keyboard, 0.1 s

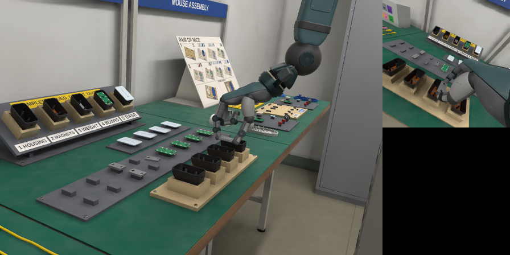R 101 233 765, -20 94 -29, -88 -4 48, 16, tips 13 25 124, 15 68 125, 6 45 64. Base. Camera 310, 2 28 96, 100 -8 0

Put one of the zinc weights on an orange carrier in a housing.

> x15 B 16 0 0.0
